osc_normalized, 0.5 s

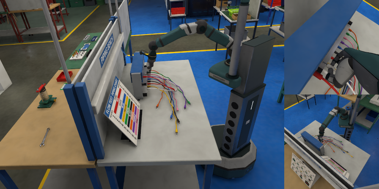R 397 587 170, -37 52 -77, 64 -45 -62, 1, tips 18 35 106, 19 58 108, 6 45 62. Base. Camera -842 1355 964, 72 -41 -55, -54 -84 -9

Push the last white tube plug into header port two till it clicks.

[0.029, 0.030, 0.004, 0.005, -0.006, -0.001, 1.00, 0.000, 0.000, 0.000, 0.000, 0.000, 0.000, 0.000, 0.000, 0.000, 0.000, 0.000, 0.000]
